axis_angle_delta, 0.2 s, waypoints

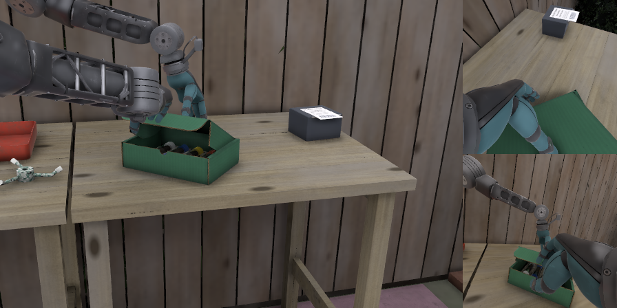R 306 -216 161, 18 57 -80, 84 33 42, 35, tips 15 22 124, 21 72 125, 4 72 125, -12 73 122. L 522 -138 93, -36 -49 -80, -79 -29 53, 96, tips 15 12 123, 21 -106 124, 4 -106 125, -12 -107 122. Base. Camera -289 -1057 458, 67 65 -34, 70 -71 3

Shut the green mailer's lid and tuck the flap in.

right position: -0.8 2.2 -2.4; rotation: -0.73 0.42 -0.54 3.7; gripper: 3.5; thumb: 0.0 0.0 0.0; index: 0.0 0.0 0.0; middle: 0.0 0.0 0.1; ring: 0.0 0.0 0.0
left position: 0.0 0.0 0.0; rotation: 0.05 -0.99 0.15 0.1; thumb: 0.0 0.1 0.0; index: 0.0 0.0 0.0; middle: 0.0 0.1 0.1; ring: 0.0 0.1 0.0
